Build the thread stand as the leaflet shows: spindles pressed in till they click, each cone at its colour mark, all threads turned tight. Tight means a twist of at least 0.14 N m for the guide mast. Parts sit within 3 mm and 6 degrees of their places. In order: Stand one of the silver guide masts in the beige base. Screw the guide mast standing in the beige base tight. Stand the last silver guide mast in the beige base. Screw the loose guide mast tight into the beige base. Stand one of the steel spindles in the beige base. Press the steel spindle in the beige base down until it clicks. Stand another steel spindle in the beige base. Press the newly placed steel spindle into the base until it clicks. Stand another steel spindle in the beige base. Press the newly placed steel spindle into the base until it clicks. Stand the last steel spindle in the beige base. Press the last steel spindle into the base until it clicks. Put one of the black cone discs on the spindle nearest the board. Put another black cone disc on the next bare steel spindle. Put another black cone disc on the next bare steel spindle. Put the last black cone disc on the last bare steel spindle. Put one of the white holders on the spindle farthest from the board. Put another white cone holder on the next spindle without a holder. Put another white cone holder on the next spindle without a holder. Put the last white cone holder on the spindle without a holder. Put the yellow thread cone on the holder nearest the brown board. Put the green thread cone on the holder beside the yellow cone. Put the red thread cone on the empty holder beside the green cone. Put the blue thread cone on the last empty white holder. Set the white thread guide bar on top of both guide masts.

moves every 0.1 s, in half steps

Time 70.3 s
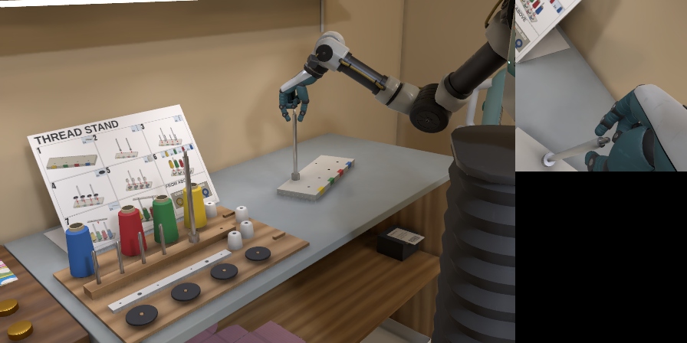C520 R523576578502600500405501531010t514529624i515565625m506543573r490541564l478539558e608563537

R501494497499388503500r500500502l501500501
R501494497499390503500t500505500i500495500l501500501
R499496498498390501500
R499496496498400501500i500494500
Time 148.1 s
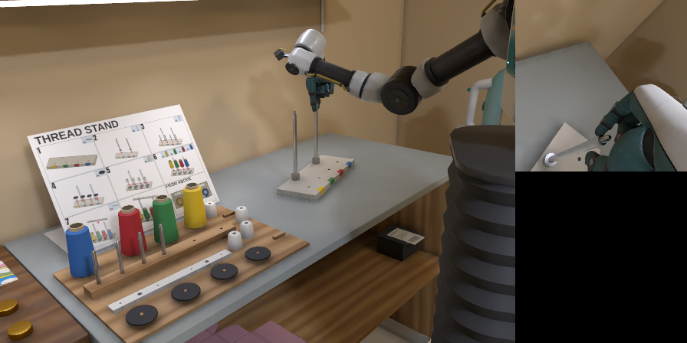C520 R543576613500600500532500595011t514529624i515565625m507545567r490540560l478541554e590552536

R504496499500394500500i500501500m499500504r500500506l501498504
R502496499500388500500l501498503
R501494497500384500500t501500500i500499500m500498504l501499503
R499494496498384501500m500499504r500500502
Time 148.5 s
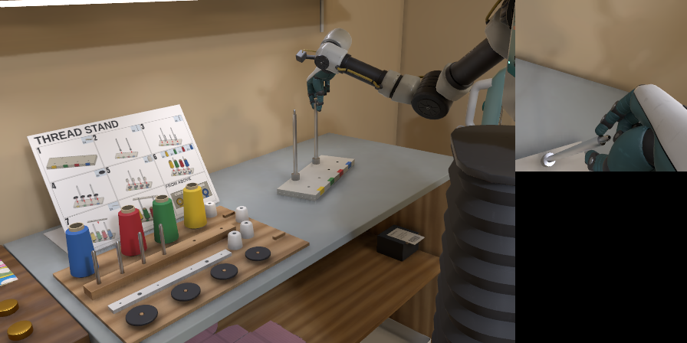C520 R544576613501600501460500591009t515530625i515565625m506543571r490540565l479539558e611557543

R499494496498386501500t500499500l500500502
R499494498499390503500m500501502
R499494498499398503500
R499494498499404503500t500503500i500498500m500500501
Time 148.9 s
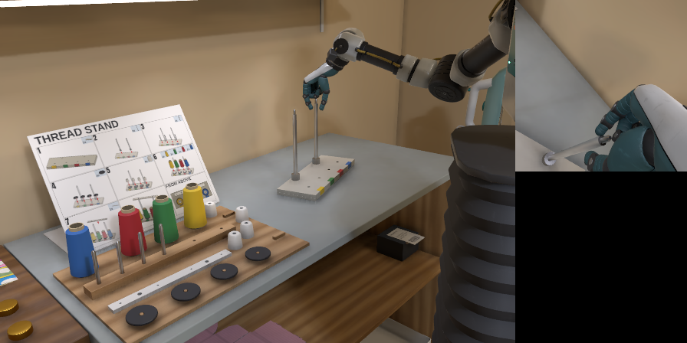C520 R544576613501600500409501542010t515529625i515565625m506544574r490540566l479539559e624549552

R499496498499410503500t500506500i500496500
R500496500498412501500t500506500i500496500
R499496498498420501500t500506500i501495500
R498494494499442503500t500506500i501495500
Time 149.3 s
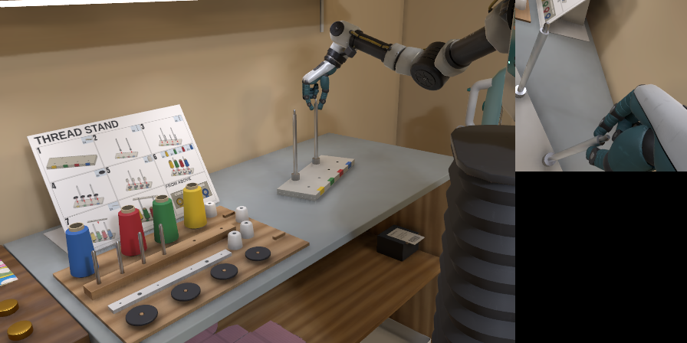C520 R543576613500600500401500487002t515535625i516560625m506544574r490540566l479539559e614541555

R499494492501470502500t500501499i501495500
R502496493500488500500t500501499i500495500
R502496495502498499500t500509497i500496498
R504496499502526499500t501516496i501492497m500500497r500500497l500501498
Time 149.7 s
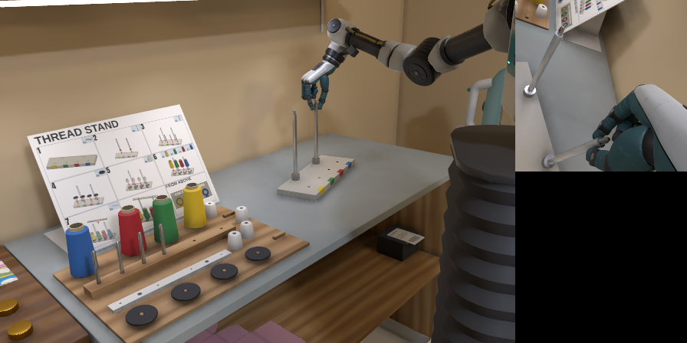C520 R543576613500600500402500479001t514534625i516557625m506544574r490540566l479539559e609538555

R504496499502556499500t502516496l501500497
R503496497500574500500t502512497i501494498m500500497r500500497l501501497
R502496495500582500500t502512496i501491497m500500497r500500497l501501497
R500496496501586502500t503509497i501493497m500500497r500500497
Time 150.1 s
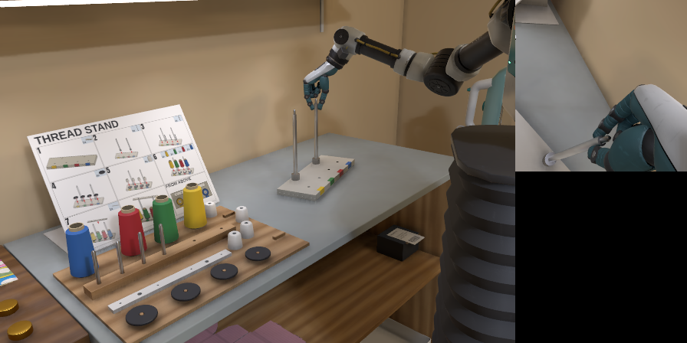C520 R544576613501600500404501528000t513536625i516558626m506544570r490540561l479540555e622545554

R500496496501594502500m500500497r500500497l500500498
R500496496500600500500t504511497i502491497m500500497r500500497l500500498
R500496496500608500500t504512497i502490497m500500497l500500498
R499496498500614500500t504514496i502488496m500500497r500501498l500501498
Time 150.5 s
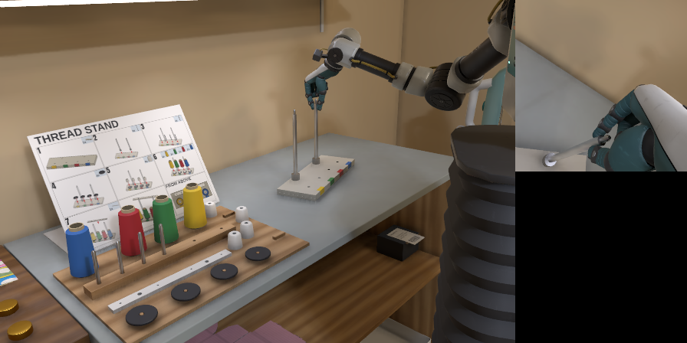C520 R544576613500600500444500583000t513537625i517558625m506544566r490540558l479540553e621553549

R501496497500620500500t504515495i501487495m500500497
R500496496499620498500t505517495i502486495l500501499
R500496496499620498500t505517494m500501498r499501499l500501499
R500496496501614497500
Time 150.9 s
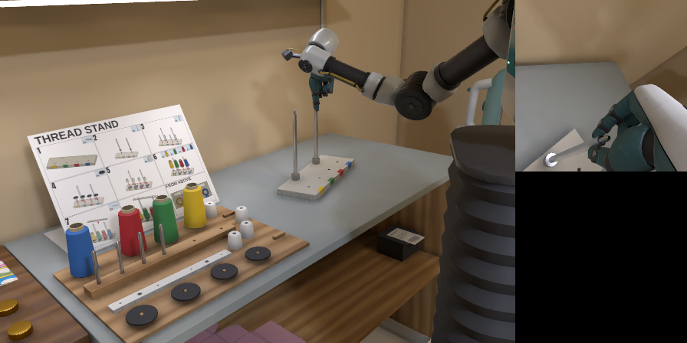C520 R544576613499600500520501598000t513537625i517558625m507545563r490541557l478542551e599556538

R500496496501606497500t505515495i501488495
R502494495499572498500t502507498i500495498
R502494495499532498500t500499500i500501500m500499501r501500501
R503496497499502498500t500497500i500502500
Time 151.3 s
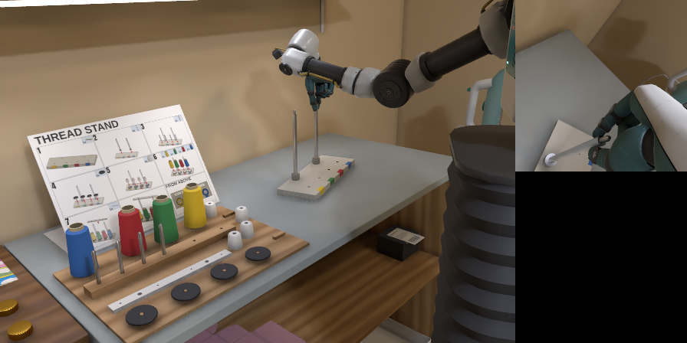C520 R543576613500600500557500582002t512535625i517559625m507544564r490542557l478542551e584547535

R503496497499492498500t501495500i500504500
R503496497500468500500t502492500i499507500m500499503r500499502l501498502
R500496496500434500500t502494500i499504500m500499505l500499503
R503496497500406500500t501498500m500500506r499499506l500498506
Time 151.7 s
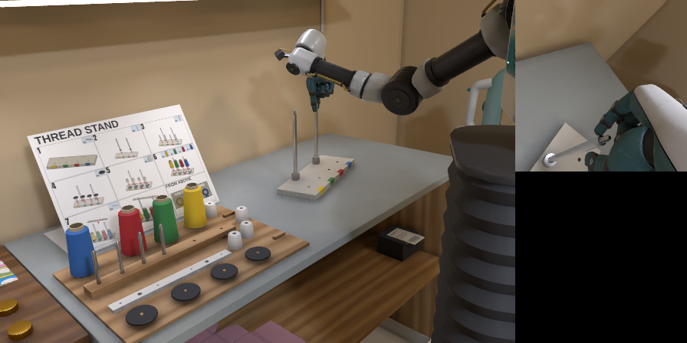C520 R543576613500600500531500595011t514528625i516565625m507543568r491541559l478540553e590552536

R502496499500394500500i499499500m500500505
R502496499500386500500m500500505l500500502
R501496497498384501500m500500502r500500502l500500502
R500494496498384501500m500500502r500500502
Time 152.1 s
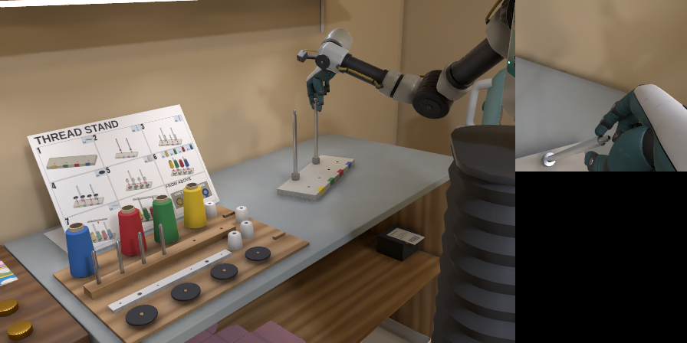C520 R544576613501600500457500590010t514529625i515564625m507543573r490540564l478539558e611557544

R499494496499388503500r500500502
R499494496499392503500l501500501
R499494498499398503500
R499496498499406503500t500505500i500496500
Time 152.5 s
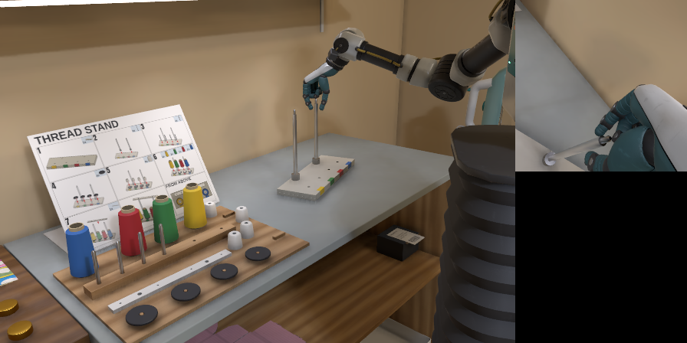C520 R543576613501600500408501540009t514529625i515564625m507543573r490540566l479539559e624548552

R500496500498412501500t500507500i500495500
R500496500498414501500t500507500i500495500
R499494496498422501500t501506499i501495500
R500496494499446503500t500502499
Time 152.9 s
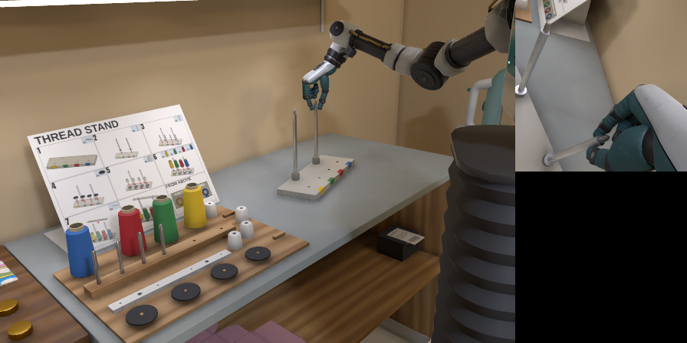C520 R543576613500600500401500486001t515535625i516559626m507543574r490540566l479539559e613541555

R500496494501472502500t501507498i501495498
R502496495500488500500t501513496i501491496m500500498r500500497l500500498
R502494495500500500500t501515495i501489496m500500497
R503494497502528499500t501513496i502491497m500500497r500500497l501500497
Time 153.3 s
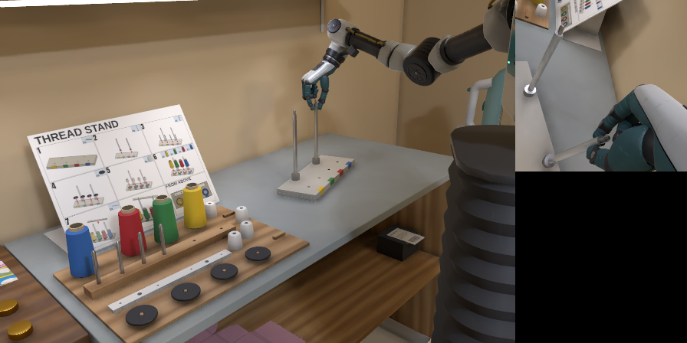C520 R543576613500600499402500480000t515536625i516558625m507543571r490540563l479539557e609538555

R503494497502558499500t501511497i501493498m500500497r500500497
R502494495500574500500t501508498i501495499m500500497l501501498
R502494495501582502500m500500497r500500497l500500498
R500496496501588502500i501494498m500500497l500500498
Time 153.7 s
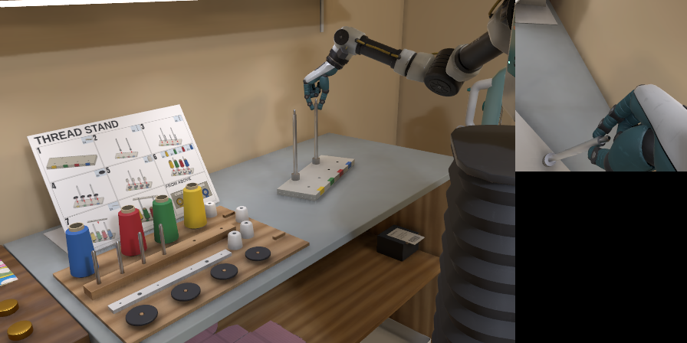C520 R543576613500600500405500530000t513536625i516558626m507543568r490540560l479540554e622545554

R500496496500596500500m500500497r500501498l500500498
R500496496500602500500t504510497i500492497r500501498l500501498
R500496496500608500500t505511496i501491496m500501498r500501498
R500496496500614500500t506513496i501489496m500501498r500501498l500501499
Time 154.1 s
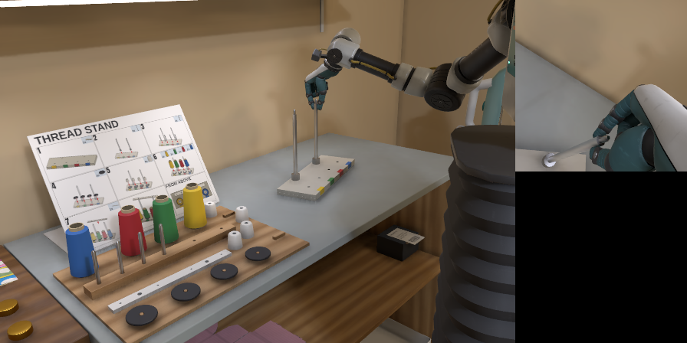C520 R544576613500600500445500584000t512537624i516558625m507544565r490541558l479541552e620554548

R500496496500618500500t507514496i502488496l500501499
R500496494499622498500t507514495i502488496m500501498r500501499
R497496493499618498500t508514495l500501499
R495496491499612498500i502490496r499501499
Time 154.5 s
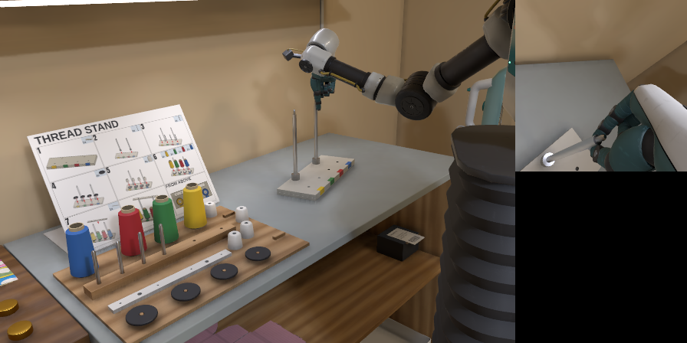C520 R545576613499600499513501599000t512539623i516555624m507545563r490542557l478542551e599556538

R493494494501602497500
R493494494501570497500
R494494496499534498500t503510497i501490497r500501499
R499494496
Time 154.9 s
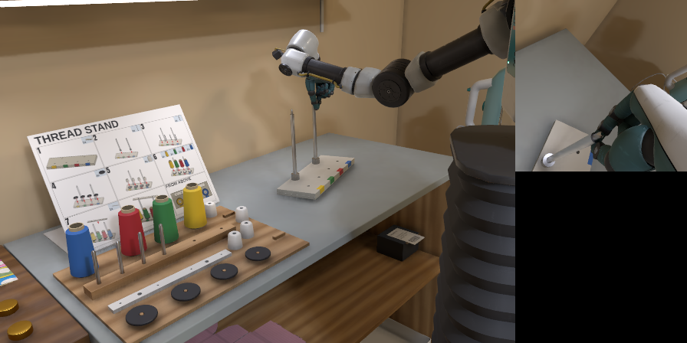C520 R544576613500600500559500581000t513543622i516554624m507545563r490543556l478542551e584547535

hold
Rt504510497i502489496
hold
R499496498500500500500
hold
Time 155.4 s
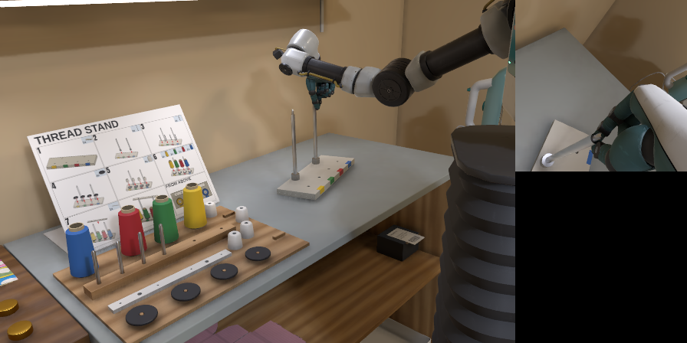C520 R544576613500600501560499580000t512543623i516554625m507545562r490543556l478542551e584547535

Rt504510496
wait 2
Rt504502499i501496498m500499503r500499502l501499502
Rt503490501i499508500m500499504r500498506l501497504
Rt503482502i498515501m499499506r500496507l500499505
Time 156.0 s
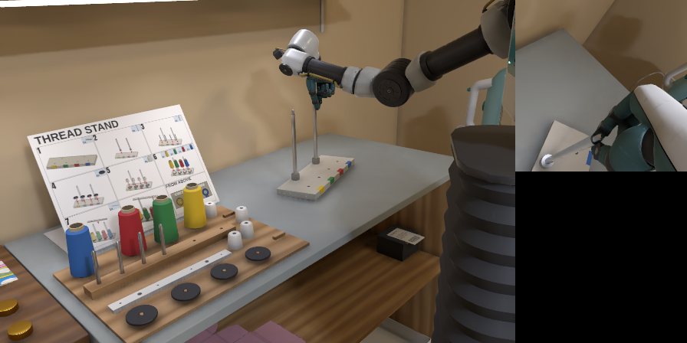C520 R544576613500600501560499580000t512542623i517553624m507544564r490542557l478541552e584547535

Rt503481501i498516501r500499507l500499504
Rt505486501i499510501r500500504
Rt501496500i500503500m500500502r500500502l500500502
Rt500501500m500500502r500500502
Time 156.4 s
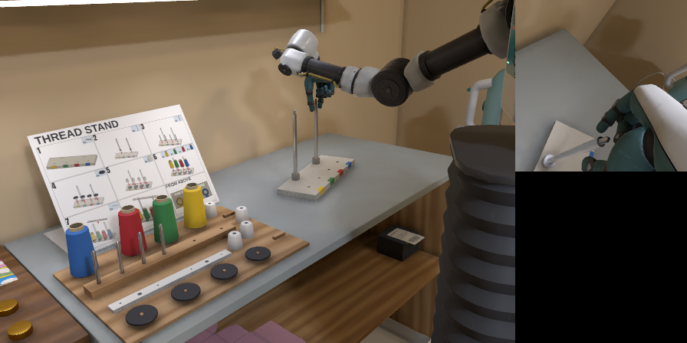C520 R544576613500600501559500580020t516522624i515570625m506544569r490540565l478540557e584547535

R504496494500498500500t499498500i500504500m500500502r500500501l500500502
R502496495501492504500m500500502
R500496496505484509500t500497500m500500502
R503498497508474516500m500500502l501499501
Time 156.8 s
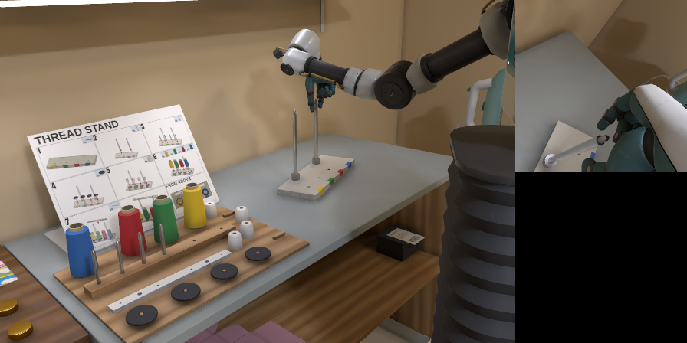C520 R544576613499600501557500582023t515521624i515573625m506544572r490540566l478540559e586549535

R505498496511466522500m500500502
R507498497512462525500m500500502
R507496497511460528500
R507496497509458529500i500499500
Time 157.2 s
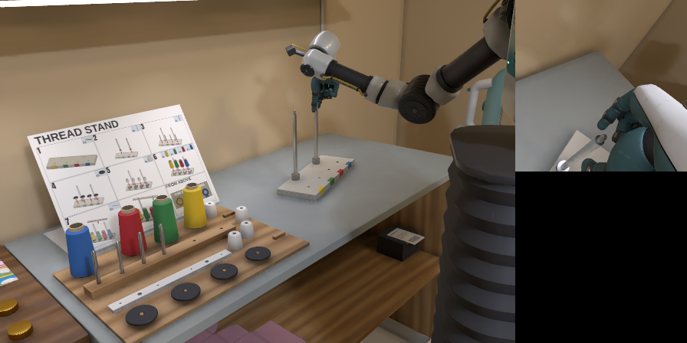C520 R544576613481598507534500594024t515520624i515574625m506543574r490540566l479539560e604559538

R506496498507458529500
R506498498505460528500
R506498500504462526500
R504498500501468523500
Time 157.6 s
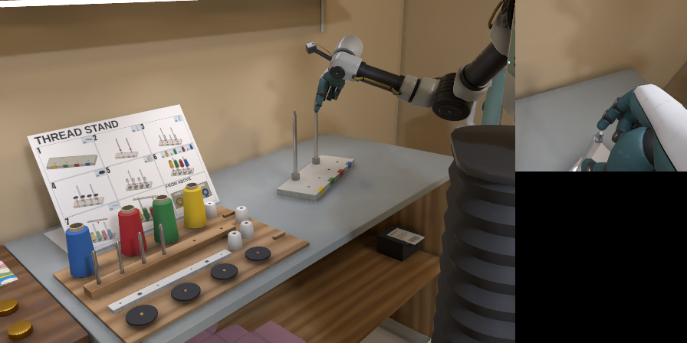C520 R544576613464593504510500600023t515520624i515573625m506543574r490540566l479539560e627559545

R504500499499474520500
R501512497499484513500
R501532497
R499560498
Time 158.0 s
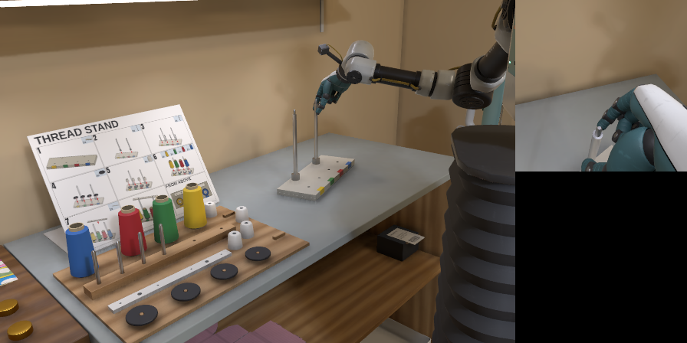C520 R544579613454589497494500600023t515520624i515573625m506543574r490540566l479539560e637554549

R500580500
R500592500
R499590498
R501584497501500502500
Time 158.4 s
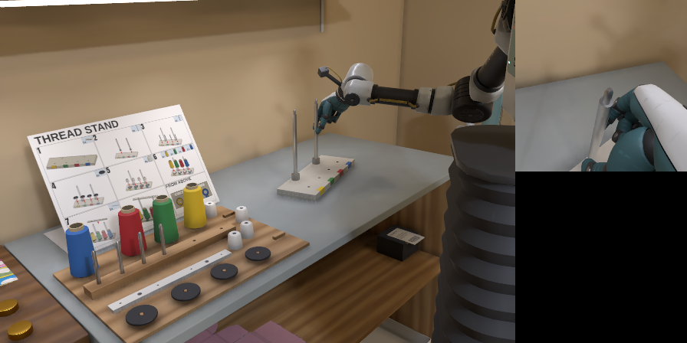C520 R544596613454589497494501600023t515520624i515573625m506543574r490540566l479539560e635562542

R501566497
R501546497
R499528496
hold
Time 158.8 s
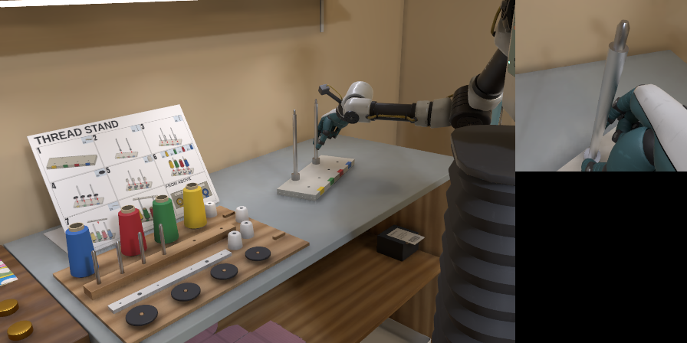C520 R544607613453588497494500600023t515520624i515573625m506543574r490540566l479539560e632566538

R501502497
hold
hold
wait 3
R498496501
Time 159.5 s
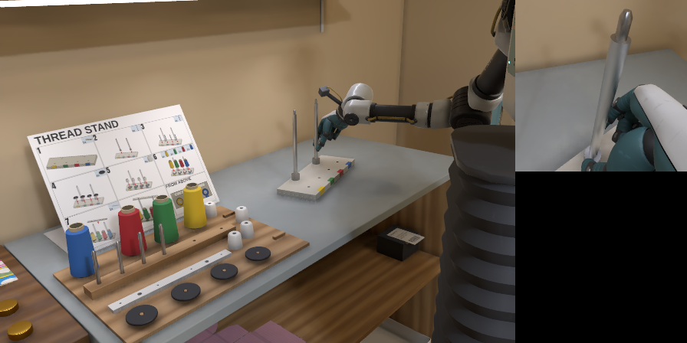C520 R544608613453588497494500600023t515520624i515573625m506543574r490540566l479539560e632567538

hold
hold
hold
R501512497
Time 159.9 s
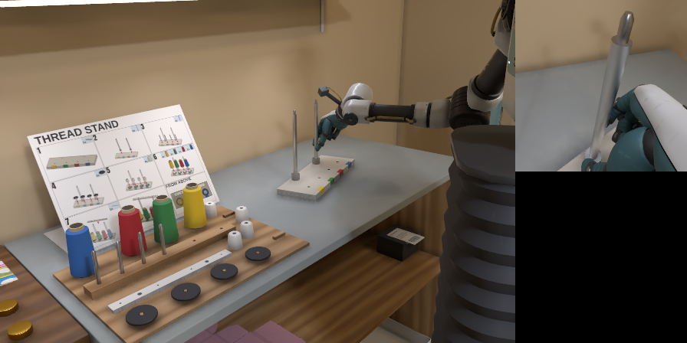C520 R544608613453588497494500600023t515520624i515573625m506543574r490540566l479539560e632567538

R501528497
R501542497
R499544496
R499538498
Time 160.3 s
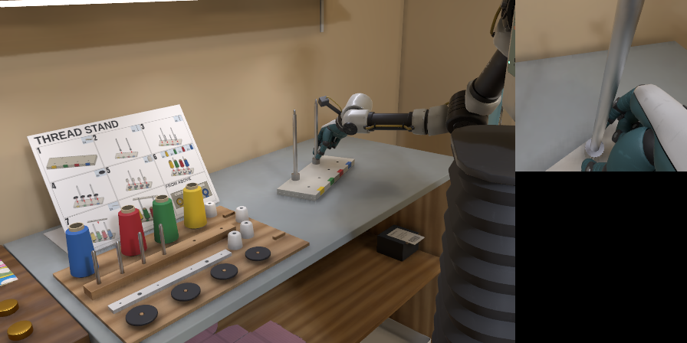C520 R544617613453588497494500600023t515520624i515573625m506543574r490540566l479539560e629569535

R499528496
R501512497
hold
R501496497
Rt500505500i500495500
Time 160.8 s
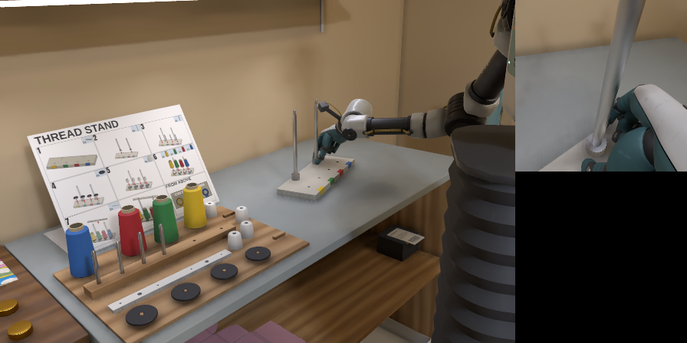C520 R544620613453588497494500600023t515520624i515573625m506543574r490540566l479539560e628570534

hold
Ri500495500
Rt500504500i500495500
Rt500504500i500495500
